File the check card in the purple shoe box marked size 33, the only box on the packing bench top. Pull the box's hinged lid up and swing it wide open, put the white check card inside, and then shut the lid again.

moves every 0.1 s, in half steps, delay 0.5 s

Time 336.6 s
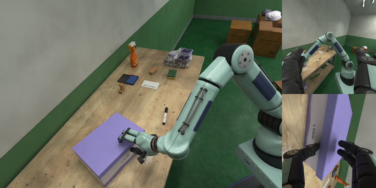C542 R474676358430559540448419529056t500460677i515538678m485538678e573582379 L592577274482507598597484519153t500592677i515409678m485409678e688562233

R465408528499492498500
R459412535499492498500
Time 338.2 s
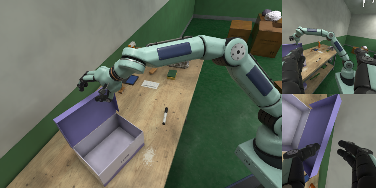C542 R436619389427565522438424518056t500460677i515538678m485538678e575583393 L592577274482507598597484519153t500592677i515409678m485409678e688562233

R515498486496502502500
R532498474494504501500
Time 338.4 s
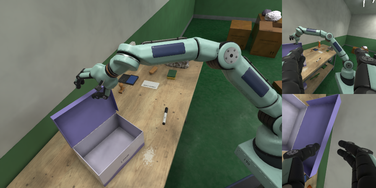C542 R433619392427565521438424517056t500460677i515538678m485538678e571587393 L592577274482507598597484519153t500592677i515409678m485409678e688562233

R552494460492508502500
R564498458488512503500t500498500i500502500m500502500
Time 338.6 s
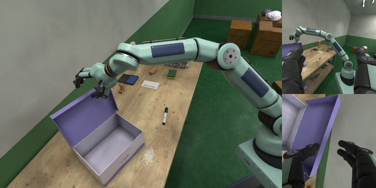C542 R432619392426564521438423517056t500460677i515538678m485538678e570587394 L592577274482507598597484519153t500592677i515409678m485409678e688562233

R563508483485514505500t500495500i500506500m500506500
R553520519484516503500t500493500i500507500m500507500
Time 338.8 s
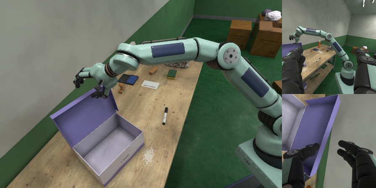C542 R433619392426564521438423518056t500460677i515538678m485538678e570587394 L592577274482507598597484519153t500592677i515409678m485409678e688562233

R542534560482516504500t500495500
R536544585480518505500
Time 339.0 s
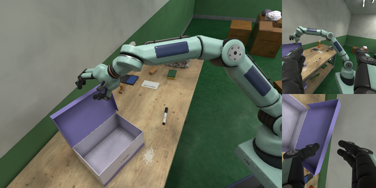C542 R437619389426564521439423521056t500460677i515538678m485538678e573584394 L592577274482507598597484519153t500592677i515409678m485409678e688562233

R536548598480518505500
R536546598480518505500
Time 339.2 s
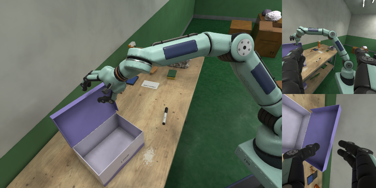C542 R444618384426564521442423527058t500459677i515539678m485539678e579579394 L592577274482507598597484519153t500592677i515409678m485409678e688562233

R534546599480518505500
R534546599480518505500
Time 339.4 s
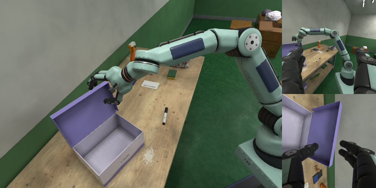C542 R449621388426563522445424535067t500454677i515544678m485544678e585575396 L592577274482507598597484519153t500592677i515409678m485409678e688562233

R534546599480518505500
R535548596480518505500
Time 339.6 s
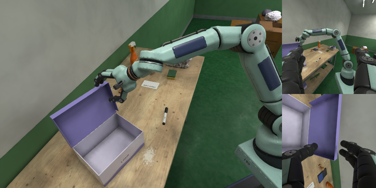C542 R453626398426563522450426544069t500453676i515545678m485545678e590573400 L592577274482507598597484518153t500592677i515409678m485409678e688562233

R536548598481520507500
R536546598481520507500
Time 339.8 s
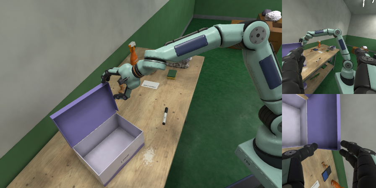C542 R456631408426563523455428552069t500453676i515545678m485545678e594572403 L592577274482507598597484519153t500592677i515409678m485409678e688562233

R536546598481518507500
R535546596480518505500
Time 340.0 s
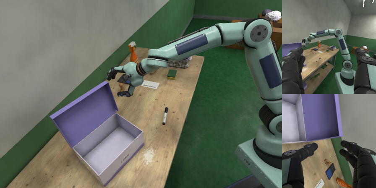C542 R460636419426563523460431560069t500453676i515545678m485545678e597571406 L592577274482507598597484519153t500592677i515409678m485409678e688562233

R536544594480518505500
R536540589481518507500
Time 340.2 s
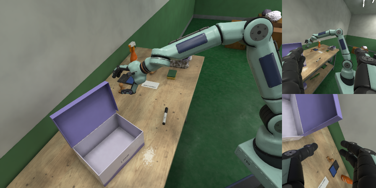C542 R464641429426563524466435568069t500453676i515545678m485545678e599571408 L592577274482507598597484519153t500592677i515409678m485409678e688562233

R538536584483516506500
R537534577485514505500
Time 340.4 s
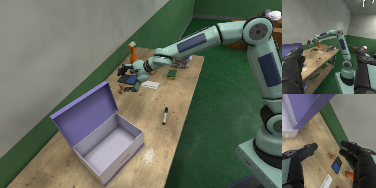C542 R467646439426563525473439575069t500453676i515545678m485545678e601571410 L592577274482507598597484519153t500592677i515409678m485409678e688562233

R537534576487514504500
R536532569487512504500e515516535
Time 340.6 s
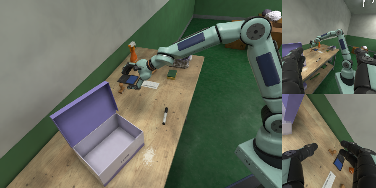C542 R471651450427564525479445581069t500453676i515545678m485545678e602572413 L592577274482507598597484519153t500592677i515409678m485409678e688562233

R536530565487512504500
R538530570485514505500
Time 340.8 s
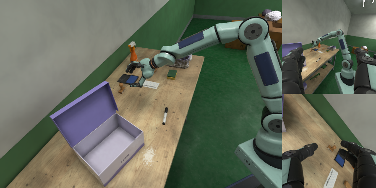C542 R475655459427563525486450585069t500453676i515545678m485545678e603573416 L592577274482507598597484519153t500592677i515409678m485409678e688562233

R544530577486514507500
R545530576486514507500e525522543
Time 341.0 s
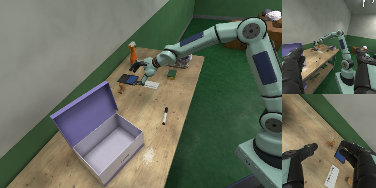C542 R479658467427564526491454589069t500453676i515545678m485545678e604575421 L592577274482507598597484519153t500592677i515409678m485409678e688562233

R550532580485516505500e526526545
R555538591483518506500e533536555
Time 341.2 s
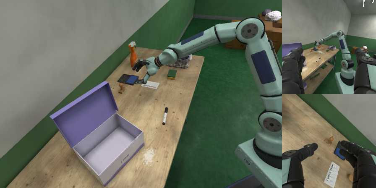C542 R482662474427564526495458591069t500453676i515545678m485545678e606577424 L592577274482507598597484519153t500592677i515409678m485409678e688562233

R555552591481518507500
R545560574483516506500
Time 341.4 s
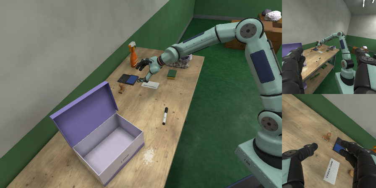C542 R487665481428564526501463593069t500453676i515545678m485545678e608579429 L592577274482507598597484519153t500592677i515409678m485409678e688562233

R528578544487514504500
R513588523489510505500
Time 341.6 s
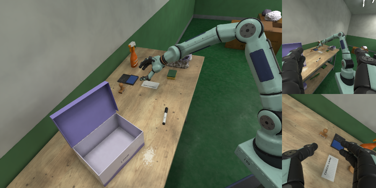C542 R491668488427564526506468595069t500453676i515545678m485545678e611581433 L592576274482507598597484519153t500592677i515409678m485409678e688562233

R503582507493508503500
R504560503496506502500
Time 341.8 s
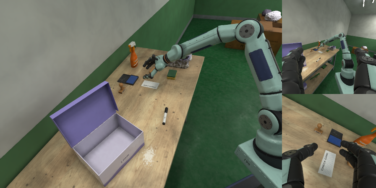C542 R497672499428564527514474596069t500453676i515545678m485545678e614585439 L592577274482507598597484519153t500592677i515409678m485409678e688562233

R500530496498502501500
R501510497
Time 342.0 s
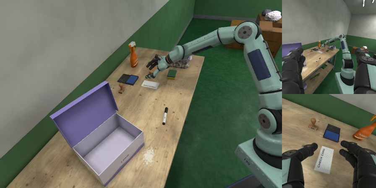C542 R502679506429564527520481596069t500453676i515545678m485545678e617590445 L592577274482507598597484519153t500592677i515409678m485409678e688562233

hold
hold
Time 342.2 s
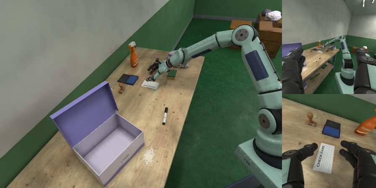C542 R502689508428564527523485596070t500453676i515545678m485545678e618596450 L592577274482507598597484519153t500592677i515409678m485409678e688562233

R500516500
R500534500
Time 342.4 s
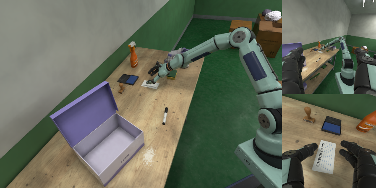C542 R503694508429564528525486596070t500453676i515545678m485545678e617600453 L592577274482507598597484519153t500592677i515409678m485409678e688562233

R500546500
R499546498
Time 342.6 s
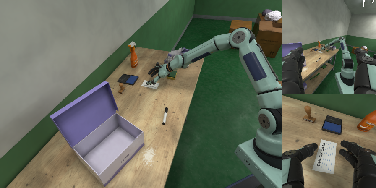C542 R503695508428564528525486596070t500453676i515545678m485545678e618601454 L592577274482507598597484519153t500592677i515409678m485409678e688562233

R501536497
R501524497
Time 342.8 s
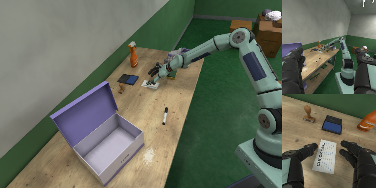C542 R503695508428564528525486596070t500453676i515545678m485545678e618601454 L592577274482507598597484519153t500592677i515409678m485409678e688562233

R503518501t500501500i500498500m500498500
Rt500504500i500495500m500495500
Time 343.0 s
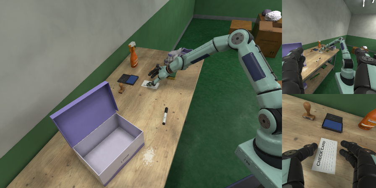C542 R503700508429564528525486596070t500453676i515545678m485545678e617603455 L592577274482507598597484519153t500592677i515409678m485409678e688562233

Rt500507501i500492500m500492500
Rt500510501i500490500m500489500
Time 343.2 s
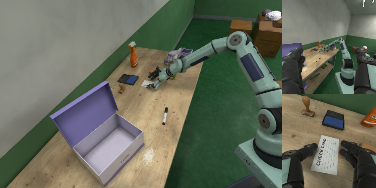C542 R503704508428564527525486596069t500453676i515545678m485545678e617606457 L592577274482507598597484519153t500592677i515409678m485409678e688562233

R502516504t500508500i500495500m500493500
Rt500506499i500496499
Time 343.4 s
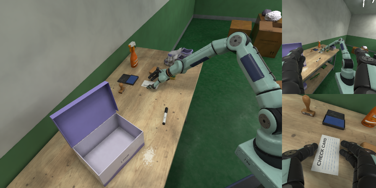C542 R502705507428564527525487596068t500455676i515545678m485545678e617608458 L592577274482507598597484519153t500592677i515409678m485409678e688562233

Rt500512497i500491498m500489498
Rt500516496i500488497m500485497
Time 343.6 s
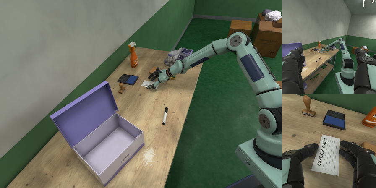C542 R502705507428564527525488596065t500455676i515543678m485544678e618609459 L592577274482507598597484519153t500592677i515409678m485409678e688562233

Rt500514497i500489498m500485498
Rt500512497m500485498
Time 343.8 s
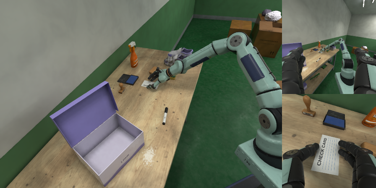C542 R502705507428564527525487596056t500460677i515537678m485541678e618609459 L592577274482507598597484519153t500592677i515409678m485409678e688562233

hold
Rt500510498i500500501m500485498
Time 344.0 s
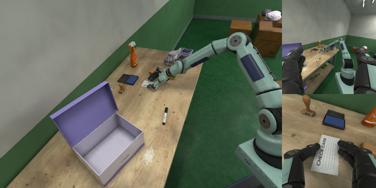C542 R502705507428563528525486596053t500462676i515535677m485540678e618608459 L592577274482507598597484519153t500592677i515409678m485409678e688562233

Rt500509498i500501501m500486498
Rt500507498i500502501m500487498
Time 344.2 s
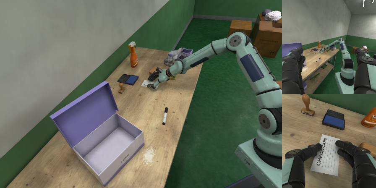C542 R502705508428563528525485596043t500467675i515527676m485539677e617608458 L592577274482507598597484519153t500592677i515409678m485409678e688562233

R501508502i500502500m500488498
R501502502t500505498i500503500
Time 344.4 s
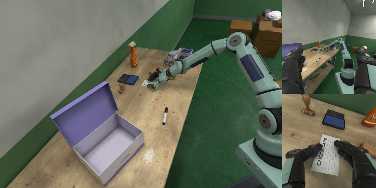C542 R502705508428563529525485596041t500468675i515523675m485539678e617608458 L592577274482507598597484519153t500592677i515409678m485409678e688562233

R503494501t500505499m500489499
R502488499
R500478500t500507498i500499500m500489498
R500474500i500499500
R500470500
